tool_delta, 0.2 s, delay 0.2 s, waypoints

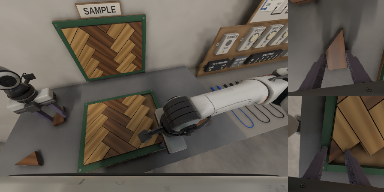R 73 456 134, -2 100 9, -27 -10 96, 43. L -433 472 240, 0 100 0, 89 0 46, 48. Base. Head 0 52. Camera 498, 0 78 62, 100 0 0

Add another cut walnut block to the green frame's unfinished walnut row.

R499501493500500500497 L500500492500500500490 B500500500 E500500
